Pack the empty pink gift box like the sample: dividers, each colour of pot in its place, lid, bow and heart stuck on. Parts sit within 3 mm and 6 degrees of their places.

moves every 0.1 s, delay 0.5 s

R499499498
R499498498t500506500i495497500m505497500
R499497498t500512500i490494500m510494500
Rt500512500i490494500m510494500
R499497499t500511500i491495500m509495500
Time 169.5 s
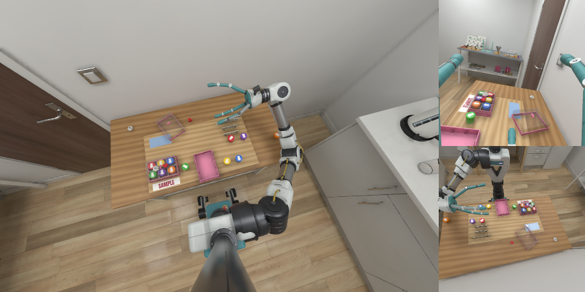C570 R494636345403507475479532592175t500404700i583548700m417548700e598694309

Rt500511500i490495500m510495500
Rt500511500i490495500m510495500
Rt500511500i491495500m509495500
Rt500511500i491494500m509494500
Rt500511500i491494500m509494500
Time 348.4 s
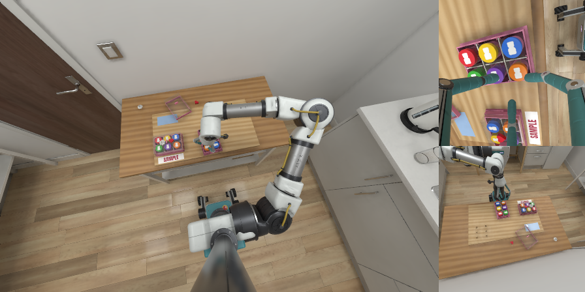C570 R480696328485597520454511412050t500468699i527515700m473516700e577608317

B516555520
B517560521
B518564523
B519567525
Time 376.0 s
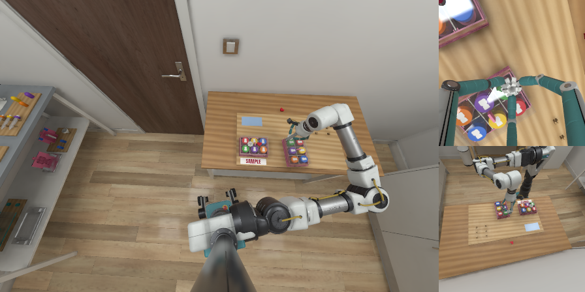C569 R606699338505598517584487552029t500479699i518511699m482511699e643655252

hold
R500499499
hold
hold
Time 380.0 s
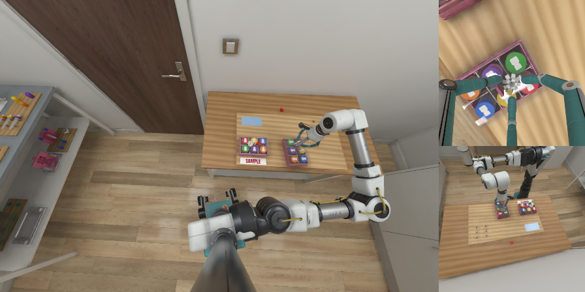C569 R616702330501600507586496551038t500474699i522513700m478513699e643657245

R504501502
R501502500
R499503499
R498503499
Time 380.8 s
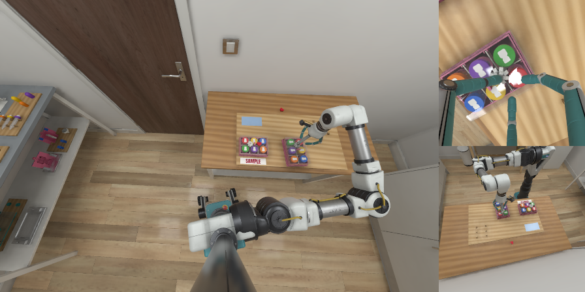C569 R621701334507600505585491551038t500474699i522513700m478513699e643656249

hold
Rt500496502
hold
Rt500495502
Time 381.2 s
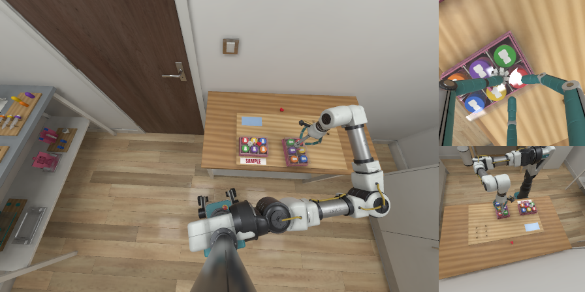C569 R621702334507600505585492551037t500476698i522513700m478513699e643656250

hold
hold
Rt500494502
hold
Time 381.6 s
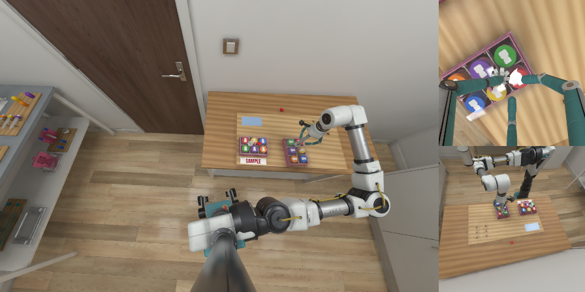C569 R621702334507600505585492551037t500476699i522513700m478513699e644656250

hold
R501499500t500493501
R502495501
R502489501
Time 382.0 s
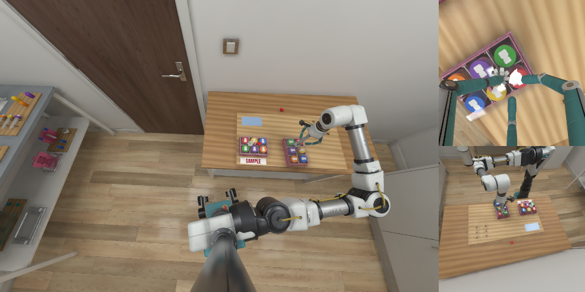C569 R621702334507600504585492551037t500476699i522513700m478513699e644656250

R500483500t500496501
R498477503502500499500t500502500
R497476510503500498500t500504499
R495481525506501497500t500505499
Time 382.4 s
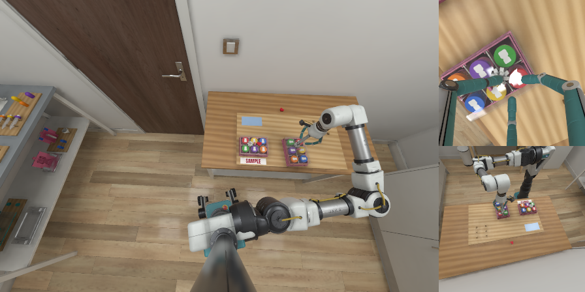C569 R621702334507600504585492551037t500475699i522513700m478513699e644656250

R493487540510501496500
R491493554513501495500
R489497562515500495500
R489498568515500496500
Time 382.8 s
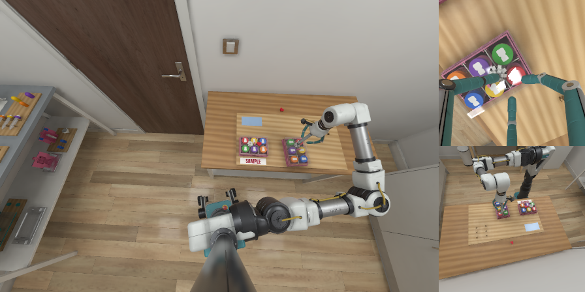C569 R622698334507600505585491551041t500469701i522513700m478513699e643655251

R489499570514500497500
R490499571512500498500
R490499571511500499500e485489541
R490501568509500500500e483489542
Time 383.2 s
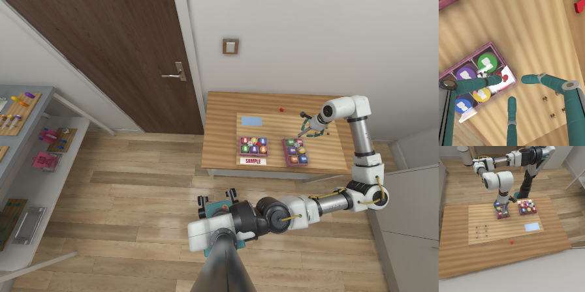C569 R620694345511599513585484550038t500474700i522513700m478513699e642653257

R491505564507500500500e483490539
R492518553506500500500e484495533
R494530543
R496539528503500501500
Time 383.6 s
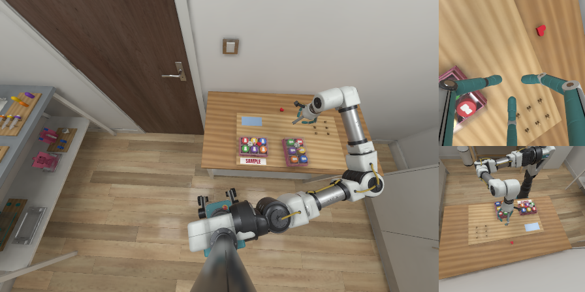C569 R617693368514595527585474546038t500474700i522513700m478513699e639650269

R498541515
R498535507502500501500
R499526502
R499516500
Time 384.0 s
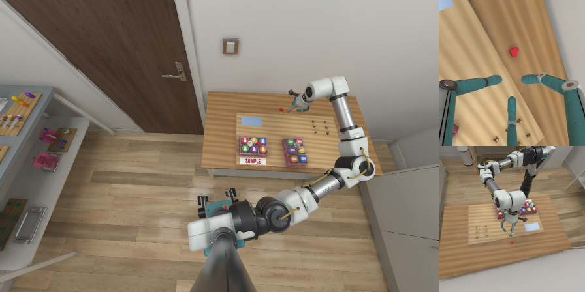C569 R615696389514593534585471544038t500474700i522513700m478513699e633647282

hold
hold
hold
hold
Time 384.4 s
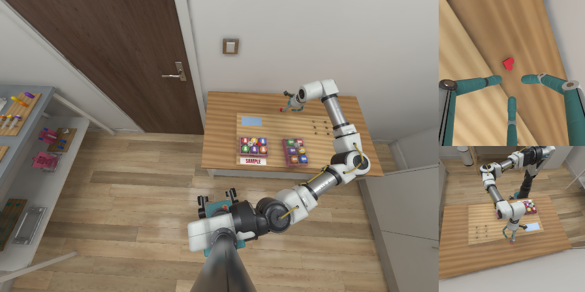C570 R614708396513592536585471544038t500474700i522513700m478513699e631648285

R498498500499503501500t500499500i502501500m498501500
R498499502497507503500
R497500505495513506500
R496502508493519509500t500499500
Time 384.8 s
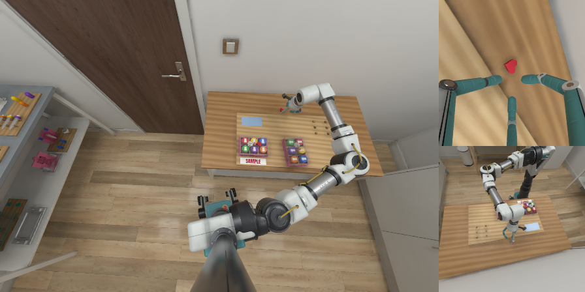C570 R614712397513592537585471543038t500474700i522513700m478513699e631650285

R496503511491525512500
R494504513489530513500
R494505514487532513500
R494505514486533512500
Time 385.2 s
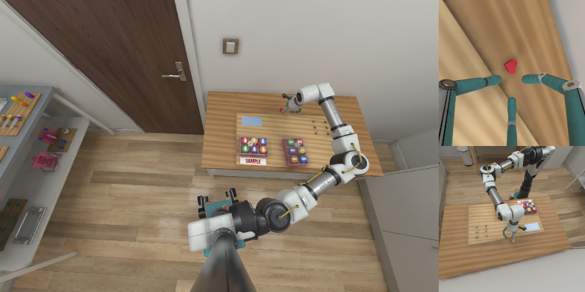C570 R614712397513592536586471542040t500474700i523513700m477513699e631649286

R494505512487531510500
R495504511488528507500
R495505508491522505500
R496506505493517503500
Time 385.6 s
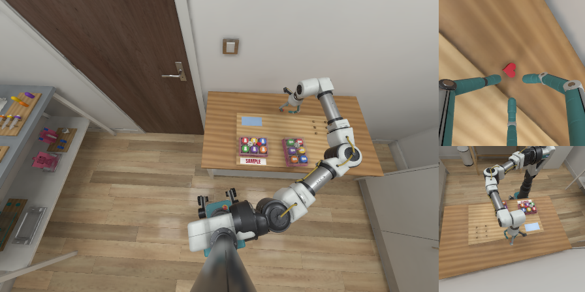C570 R613713399510596526595483525042t500473700i524514700m476514699e625649295

R497510503495511502500
R498514501497507501500
R499515500
R500513498
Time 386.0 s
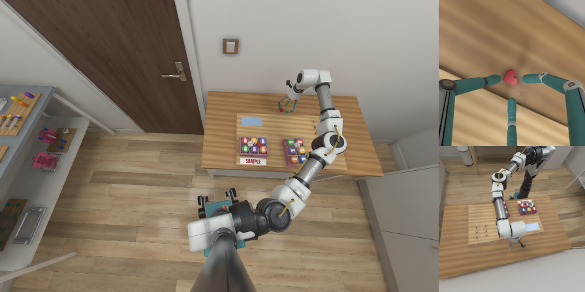C570 R611716403503600507599498489042t500472700i524514700m476514699e614648307

R499507498
hold
hold
hold
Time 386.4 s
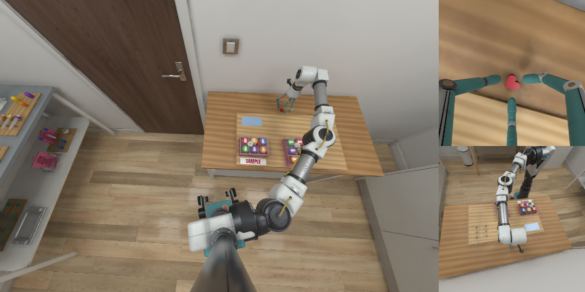C570 R610719404500600500597500474042t500472700i524514700m476514699e606649314

R499498498t500503500i498498500m502499500
Rt500505500i496497500m504497500
hold
R499497497t500505500i496498500m504497500
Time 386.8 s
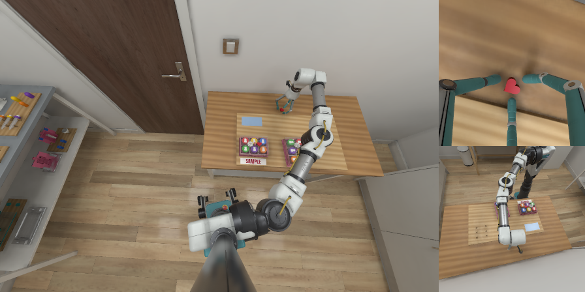C570 R610723405500600500596500473042t500473700i524514699m476514699e606651314

Rt500505500i496498500m504498500
Rt500505500i496498500m504498500
R499498498t500505500i496498500m504498500
Rt500505500i496498500m504498500
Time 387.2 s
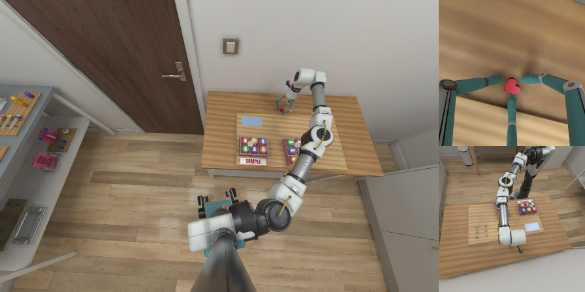C570 R610723405500600500596500473040t500474700i523513699m477514699e606651314

Rt500505500i496498500m504498500
Rt500501500i500499500m501500500
R499497498t500504498i495497498m505497498
R499493498t500508497i490493496m510494496
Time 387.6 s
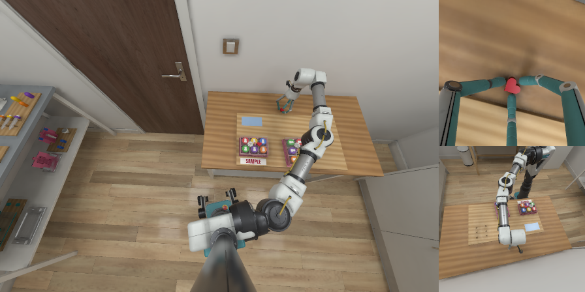C570 R610722404500600500596500473026t500482699i517510699m483510699e606651314

R499485498t500511496i486491495m514492495
R499472496501501500500i486492495
R499460493502501499500
R499451484504503498500
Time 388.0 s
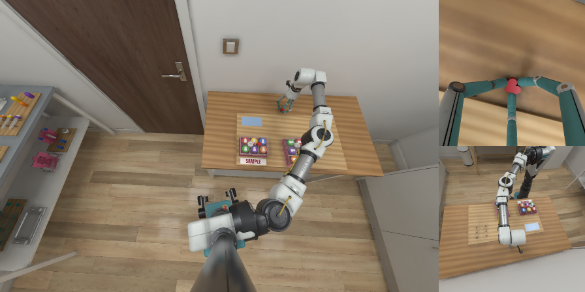C570 R610722404500600500596500473020t500485700i515509700m485509700e606651314

R500446475507505497500e532480470
R501451461510508496500
R502460450513510495500
R502473439516512495500
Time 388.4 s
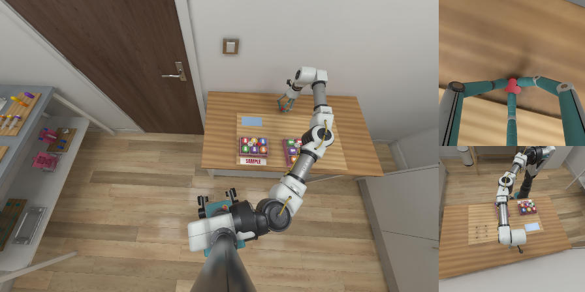C570 R610719404500600500596500473017t500486699i514508699m487508699e606649314

R501483431518514495500
R501490426517515496500
R500493425515515497500
R501496425510516499500
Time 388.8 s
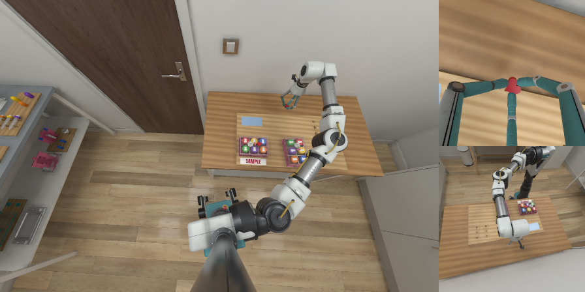C570 R610706400503600505595499469017t500487699i514509699m487508699e615643305

R502497427505516501500
R503499428500516504500
R504500429496515506500e512517452
R505501430492515509500e509516457
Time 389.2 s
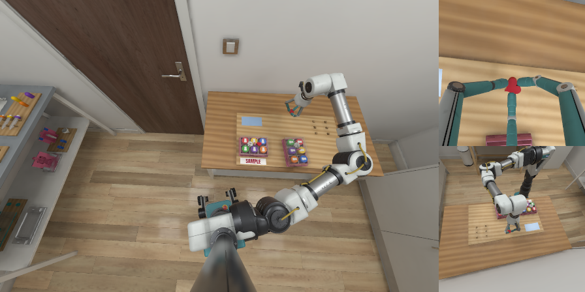C570 R612698384510597521590500457017t500487699i514509699m487508699e633646282

R506502430489516510500e506516461
R506502433486516511500e504514464
R505504435485515511500
R505504443485513511500
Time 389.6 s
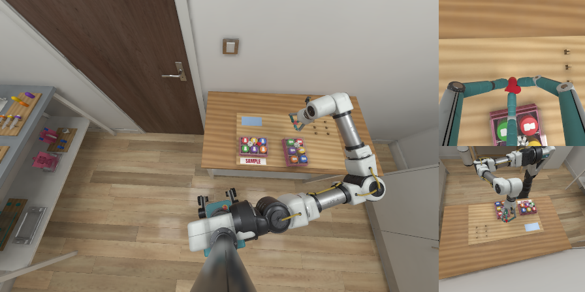C569 R614696359516594530580505441017t500487699i514509699m487508699e641652261

R504505451487511509500
R503506463490509507500
R502507474493506504500
R500506485
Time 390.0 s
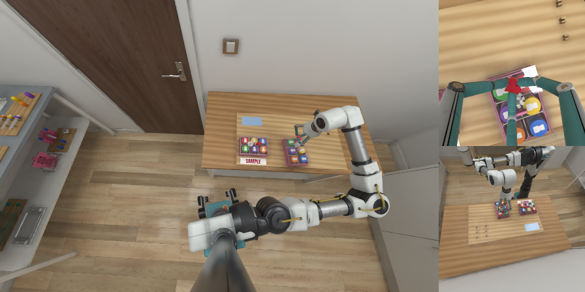C569 R616697337511598519569506428017t500487699i514509699m487508699e643657248

R500503492497502501500e500485489
R499501497
hold
Rt500509497i486491494m513494495
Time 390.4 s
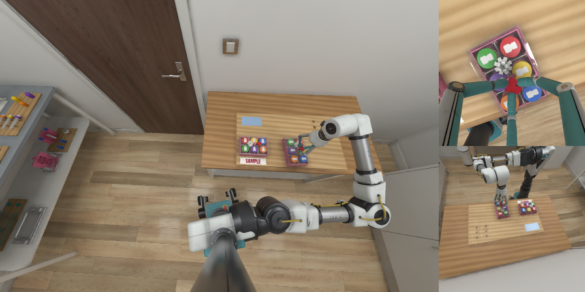C569 R617699320502600504558502419017t500487699i514509699m487508699e644659240

hold
hold
R500501498504500502500e499498487
R500504497507500504500
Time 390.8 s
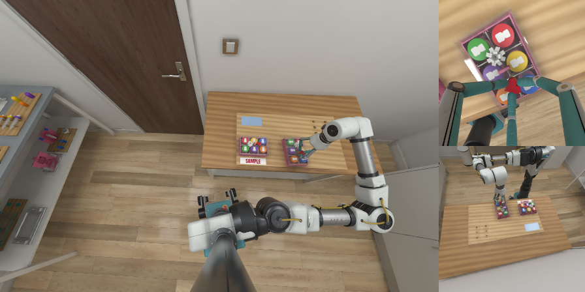C569 R617701316500600500555500417017t500487699i514509699m487508699e644657236

R501507495511500507500e497501461
R502509494513500508500
R502511495512501507500
R501511496509501505500
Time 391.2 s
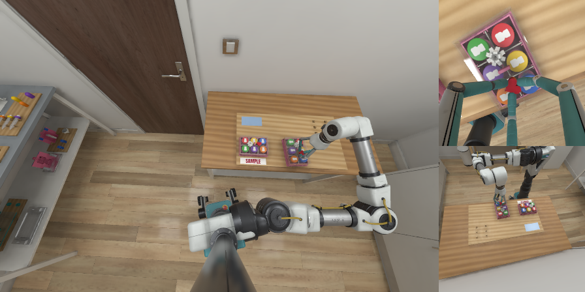C569 R617701316500600500555500417017t500486699i514508699m487508699e644656236

R500508498i486493494
hold
hold
hold
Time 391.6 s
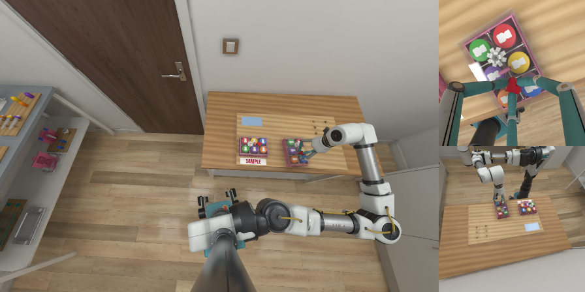C569 R617703316494599509555510417017t500486699i514508699m487508699e643656227

hold
R499499499t500505499i493496498m506497498
Rt500501500i500500501m500500501
R499498499t500499500i501501500m499501500
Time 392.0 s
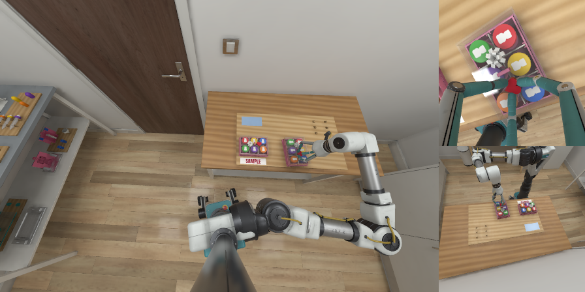C569 R617706316490598516554519418017t500486699i514508699m487508699e642657220

R499497499t500499500i501501500m499501500
R500495499t500498499i501501499m498501499
R500493499m499501500
R499491499
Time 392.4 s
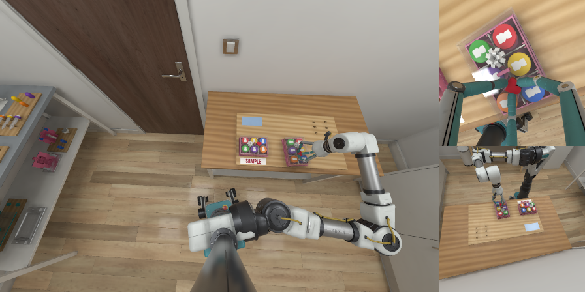C569 R617706316490598516554519418017t500486699i514508698m487508699e642657220

R499490499t500498501i500500501m499501501
R499492498t500498501i500500501
R499494498t500498501
Ri501500500m499500500
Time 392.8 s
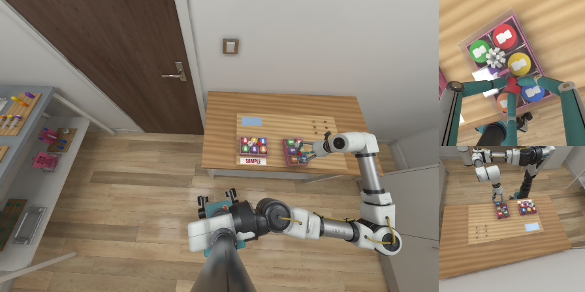C569 R617706316490598516554519418021t500484699i516509699m485509699e642657220

Rt500499500
hold
hold
R496499500497499500500
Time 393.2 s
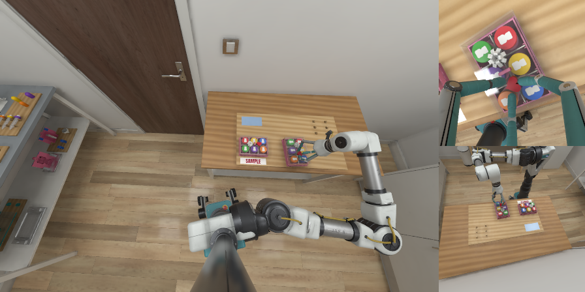C569 R617704316490598516554519418025t500481699i517509699m484510699e642657221

R492499501494499500500
R488499502490499499500
R485499503488500499500
R486499502488500499500
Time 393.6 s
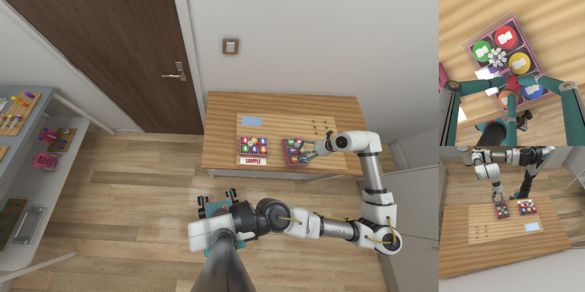C569 R617703316490598516554519418026t500480700i517509699m483510699e642657221

R489501501491500499500
R494502500
R497503499
R499503499499500500500
